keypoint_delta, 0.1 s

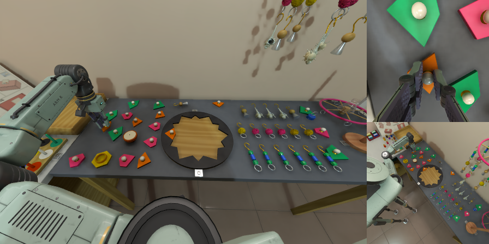R -392 432 427, 0 100 0, 100 0 -2, 16. Base. Head -13 45. Camera 463, 0 70 71, 100 0 0

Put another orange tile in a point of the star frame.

R510475501516500501484500499 B500500500
